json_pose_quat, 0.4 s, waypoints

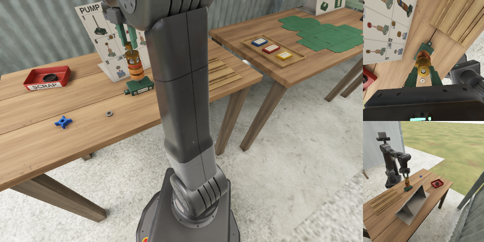R 432 309 1022, 0 0 -100, -23 -97 0, 31. Base. Head 11 51. Camera -95 17 1303, 62 12 -78, 20 -98 0
{"arm": {"position": [0.432, 0.309, 1.022], "rotation": [0.000, -0.993, 0.118, 0.001], "gripper": 0.031}, "base": [0.000, 0.000, 0.000], "head": [0.200, 0.891]}

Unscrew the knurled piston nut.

{"arm": {"position": [0.433, 0.308, 1.022], "rotation": [0.000, -0.953, -0.303, 0.001], "gripper": 0.046}}
